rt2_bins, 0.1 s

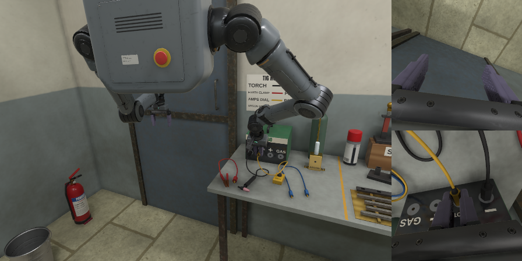R 488 -291 830, 40 -9 -91, 21 98 0, 16. L 568 298 943, 0 0 -100, 0 100 0, 94. Base. Camera -659 -318 1379, 89 29 -34, 29 -96 -6

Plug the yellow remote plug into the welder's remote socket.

0 129 127 124 128 128 128 255 128 128 128 128 128 128 0 128 128 128
